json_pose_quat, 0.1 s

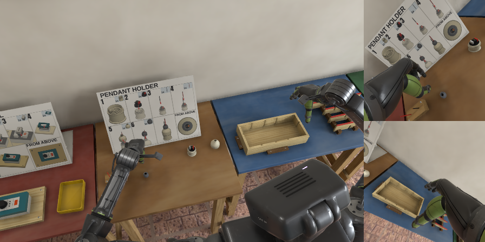R 473 -297 290, 0 0 -100, 100 0 0, 96, tips 15 -12 123, 21 106 124, 4 106 125, -13 107 122, -28 104 102. L 518 326 114, 6 -1 -100, -98 18 -6, 14, tips 15 -27 124, 15 -67 125, 7 -44 74, -10 -40 66, -21 -39 60. Base. Camera -99 252 1137, 59 -10 -80, -22 -97 -4
{"right": {"position": [0.473, -0.297, 0.290], "rotation": [0.001, -0.707, -0.707, 0.000], "gripper": 0.096, "thumb": [0.015, -0.012, 0.123], "index": [0.021, 0.106, 0.124], "middle": [0.004, 0.106, 0.125], "ring": [-0.013, 0.107, 0.122], "little": [-0.028, 0.104, 0.102]}, "left": {"position": [0.518, 0.326, 0.114], "rotation": [0.019, -0.639, 0.768, -0.025], "gripper": 0.014, "thumb": [0.015, -0.027, 0.124], "index": [0.015, -0.067, 0.125], "middle": [0.007, -0.044, 0.074], "ring": [-0.010, -0.040, 0.066], "little": [-0.021, -0.039, 0.060]}, "base": [0.000, 0.000, 0.000]}

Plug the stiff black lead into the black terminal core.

{"right": {"rotation": [0.002, -0.707, -0.707, 0.000]}, "left": {"position": [0.510, 0.377, 0.108], "rotation": [0.020, -0.640, 0.768, -0.024], "gripper": 0.013, "ring": [-0.010, -0.040, 0.065]}}
